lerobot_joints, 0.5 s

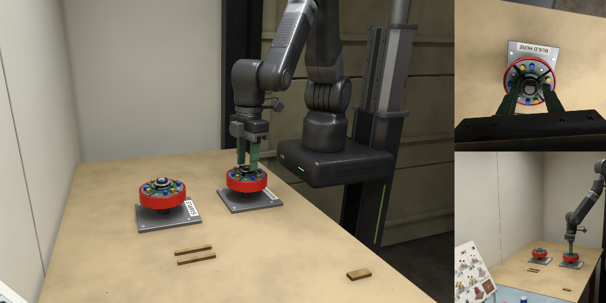R joints -35 32 112 0 36 21, 393 149 107, 0 0 -100, -24 97 0, 45. Torso joints 477. Base. Camera 691 881 395, -30 -90 -31, -95 31 1
{"j1.pos": -34.5, "j2.pos": 31.6, "j3.pos": 111.9, "j4.pos": -0.4, "j5.pos": 36.3, "j6.pos": 21.0, "grip.pos": 41, "t1.pos": 476.8, "forward.pos": 0.0, "left.pos": 0.0, "turn_left.pos": 0.0}

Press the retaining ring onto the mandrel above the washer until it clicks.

{"j1.pos": -34.6, "j2.pos": 31.4, "j3.pos": 112.0, "j4.pos": -0.4, "j5.pos": 36.5, "j6.pos": 21.1, "grip.pos": 69, "t1.pos": 476.7, "forward.pos": 0.0, "left.pos": -0.1, "turn_left.pos": 0.0}
